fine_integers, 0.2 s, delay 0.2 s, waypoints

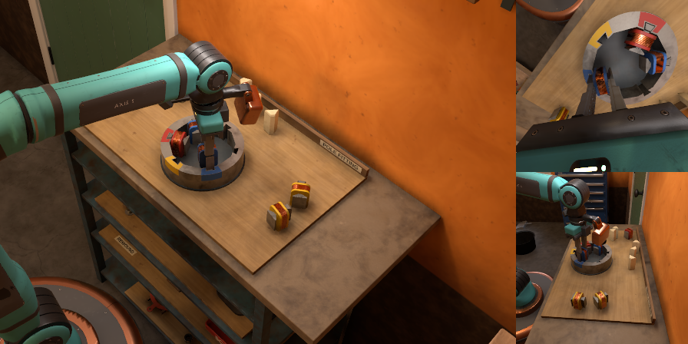R 538 60 122, 0 0 -100, 22 98 0, 24. Camera 119 -855 1197, 34 56 -76, 88 -47 5
53769,6027,12200,3421,31190,46,2366

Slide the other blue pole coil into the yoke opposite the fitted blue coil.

53845,6066,8508,3429,31272,-65,0
